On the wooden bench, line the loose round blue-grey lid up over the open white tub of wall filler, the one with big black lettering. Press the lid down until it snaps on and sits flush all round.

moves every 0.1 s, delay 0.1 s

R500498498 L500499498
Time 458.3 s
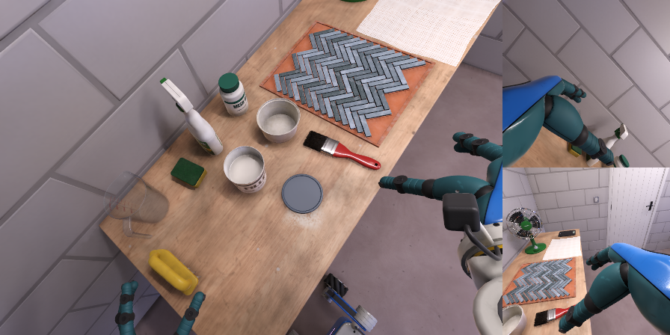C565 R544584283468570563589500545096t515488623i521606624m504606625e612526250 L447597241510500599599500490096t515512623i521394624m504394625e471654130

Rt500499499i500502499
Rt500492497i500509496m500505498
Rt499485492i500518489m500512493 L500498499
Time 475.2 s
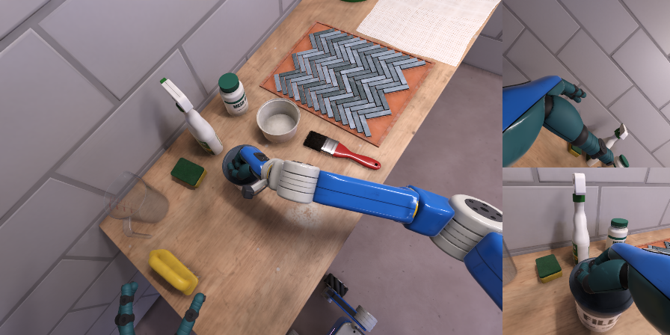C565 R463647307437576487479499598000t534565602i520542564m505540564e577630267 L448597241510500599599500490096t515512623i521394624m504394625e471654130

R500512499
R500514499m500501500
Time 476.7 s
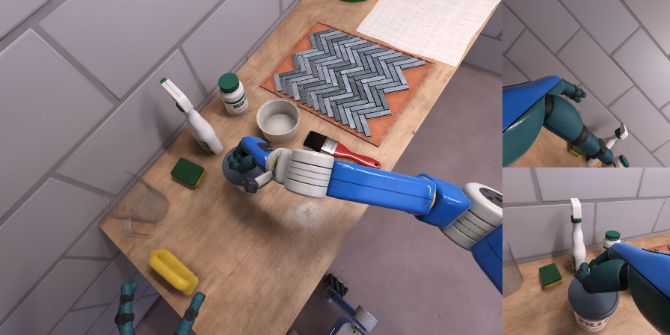C565 R470628304437577487480500598000t534565602i520542564m506541564e584624271 L447597241510500599599500490096t515512623i521394624m504394625e471654130

R530476483
R524481486
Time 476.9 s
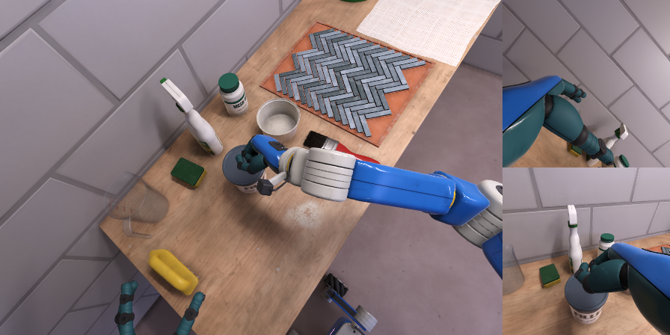C565 R477623301437576487480500598000t534565602i520542564m506541564e589622272 L447597241510501599599500490096t515512623i521394624m504394625e471654130

R518486489
R510491494
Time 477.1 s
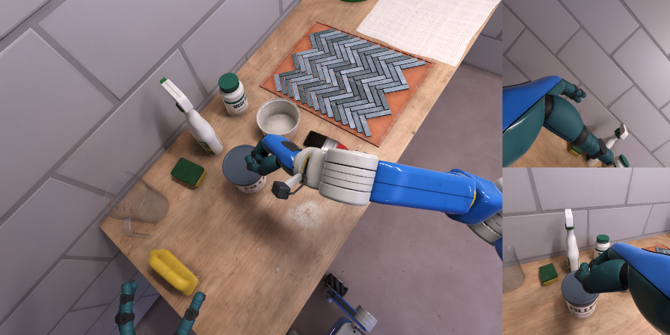C565 R482619299437576487479500598000t534565602i520542564m506541564e592621272 L448597241510501599599500490096t515512623i521394624m504394625e471654130

R503496497
hold
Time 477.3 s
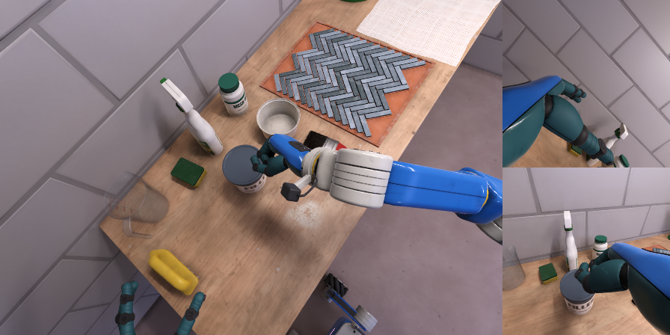C565 R483618298437577487479500598000t534565602i520542564m506541564e593621272 L448597241510501599599500490096t515512623i521394624m504394625e471654130

hold
hold
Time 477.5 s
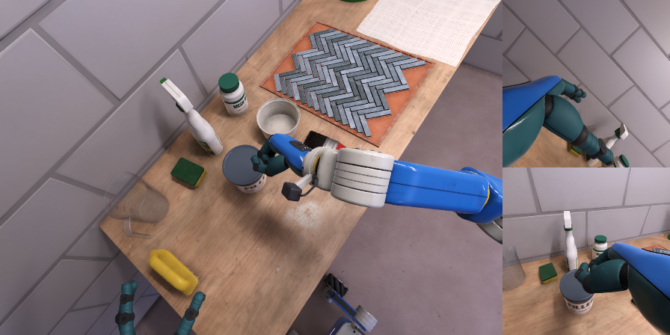C565 R483618298437577487479500598000t534565602i520542564m506541564e593621272 L447597241510501599599500490096t515512623i521394624m504394625e471654130

Rt500499502i500497504m499499501
Rt499488511i500494525m499498511
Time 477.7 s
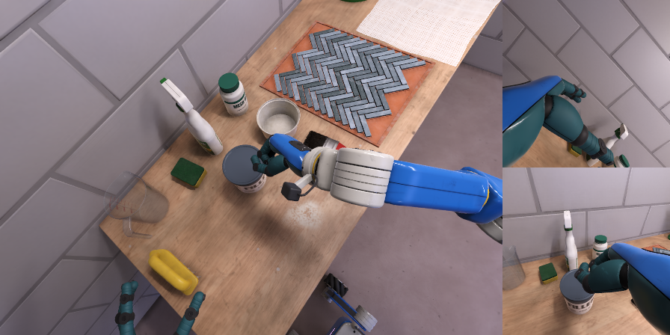C565 R483618298437577486479500598000t535565602i520541564m506540564e593621272 L447597241510501599599500490096t515512623i521394624m504394625e471654130

Rt495464523i501512552m499510541
Rt487439521i503550558m499541557
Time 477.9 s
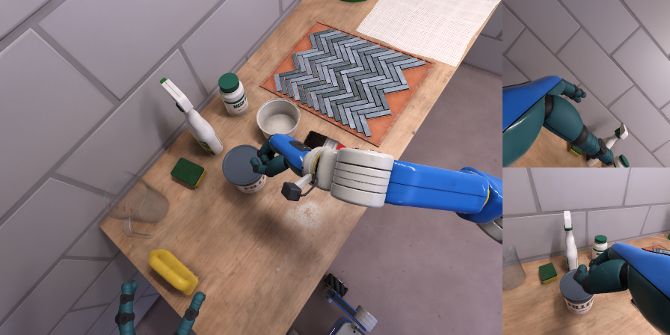C565 R483618298437577486479500598000t535551614i520535589m505538579e593621272 L448597241510501599599500490096t515512623i521394624m504394625e471654130

Rt487443510i503564537m499565546
Rt486456499i500553508m499556521
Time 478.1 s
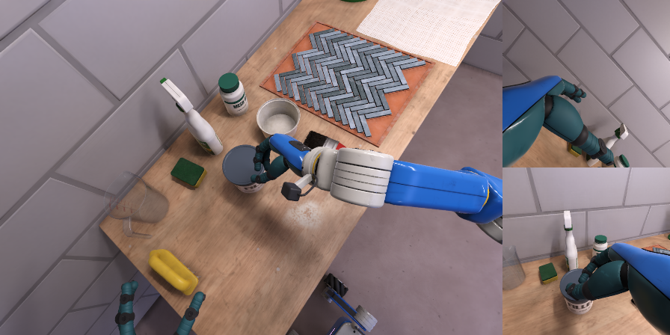C565 R483618298437577486479500598052t525510627i523580628m504574623e593621272 L447597241510501599599500490096t515512623i521394624m504394625e471654130

Rt490477496
Ri499510497m500511499
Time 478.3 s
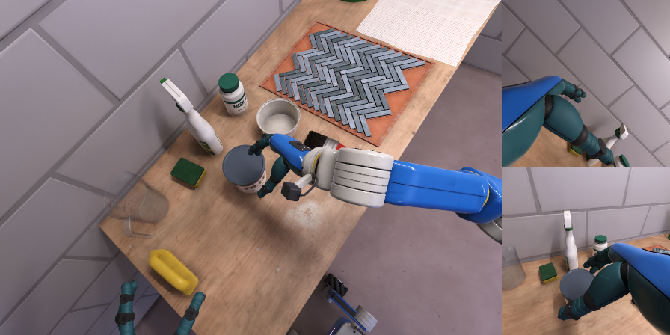C565 R483618298437577486479500598096t518491624i522602625m504602626e593621272 L447597241510501599599500490096t515512623i521394624m504394625e471654130

hold
hold
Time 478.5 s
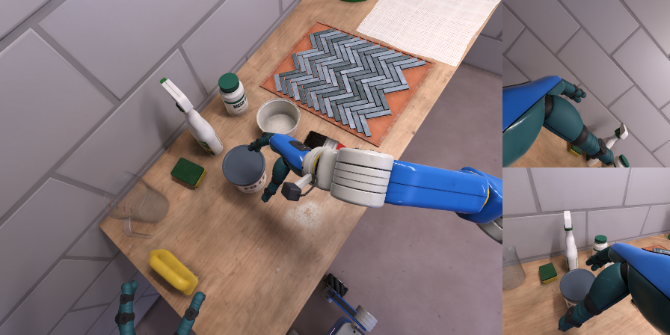C565 R483618298437577486479500598096t515488623i522605624m504606625e593621272 L447597241510501599599500490096t515512623i521394624m504394625e471654130

hold
hold
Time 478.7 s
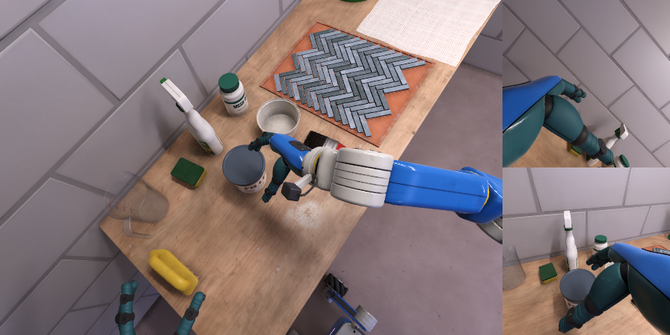C565 R483618298437577486479500598096t515488623i522606624m504606625e593621272 L447597241510501599599500490096t515512623i521394624m504394625e471654130

hold
hold
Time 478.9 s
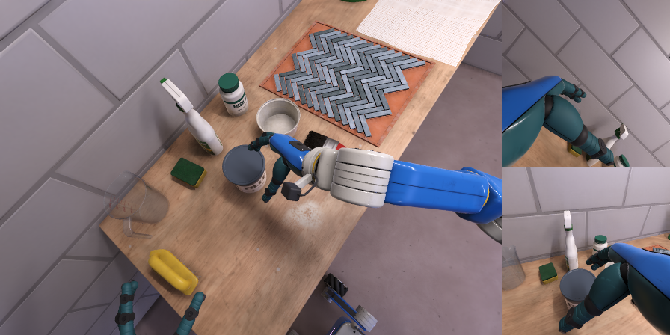C565 R483618298437577486479500598096t515488623i522606624m504606625e593621272 L447597241510501599599500490096t515512623i521394624m504394625e471654130

hold
hold
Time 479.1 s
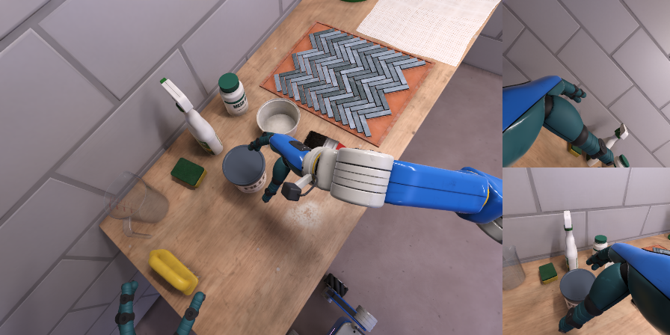C565 R483618298437577486479500598096t515488623i522606624m504606625e593621272 L447597241510501599599500490096t515512623i521394624m504394625e471654130

hold
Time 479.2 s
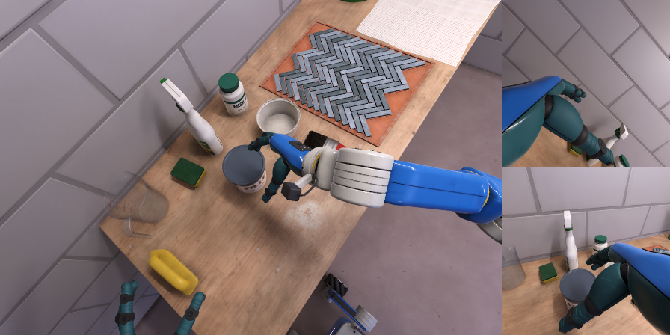C565 R483618298437577486479500598096t515488623i522606624m504606625e593621272 L447597241510501599599500490096t515512623i521394624m504394625e471654130

hold
hold
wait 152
done
